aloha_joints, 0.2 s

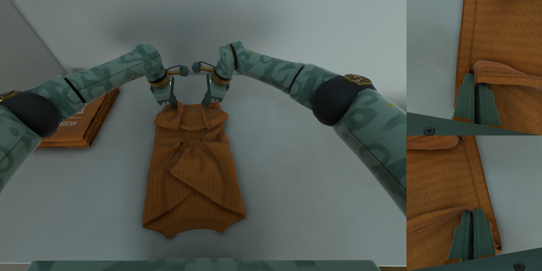R joints 92 8 -89 51 -108 75 103, 661 -11 44, 13 35 -93, 98 7 17, 3. L joints 86 22 -79 67 102 -87 -23, 651 112 41, 17 -22 -96, -99 0 -17, 3. Torso joints 236. Base. Head 0 54. Camera 184 0 480, 58 0 -81, 0 -100 0
[1.508, 0.389, -1.377, 1.165, 1.788, -1.511, -0.404, 0.03, 1.601, 0.147, -1.550, 0.893, -1.892, 1.304, 1.801, 0.03, 0.236, 0.000, 0.000, 0.000, -0.002, 0.951]

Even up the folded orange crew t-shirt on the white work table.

[1.508, 0.389, -1.376, 1.164, 1.791, -1.514, -0.414, 0.24, 1.600, 0.154, -1.551, 0.910, -1.899, 1.295, 1.815, 0.23, 0.236, 0.000, 0.000, 0.000, -0.001, 0.950]
